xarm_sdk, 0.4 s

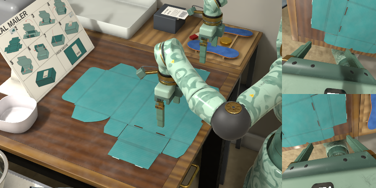R 410 -25 174, 0 1 -100, -13 -99 -1, 110. L 452 327 168, -2 0 -100, -12 -99 0, 110. Base. Camera 168 1358 1101, 26 -73 -63, -94 -33 -1
right.set_servo_cartesian([409.5, -25.1, 174.3, -179.6, -0.1, -7.2])
right.set_gripper_position(850)
left.set_servo_cartesian([451.8, 326.5, 168.5, -180.0, 1.1, -6.7])
left.set_gripper_position(850)
base.move(0.0, 0.0, 0.0)

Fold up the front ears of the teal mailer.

right.set_servo_cartesian([396.9, -45.3, 115.5, -180.3, -0.4, -7.2])
right.set_gripper_position(430)
left.set_servo_cartesian([445.4, 350.7, 112.1, -179.8, 0.9, -6.7])
left.set_gripper_position(407)
base.move(0.1, 0.1, 0.0)
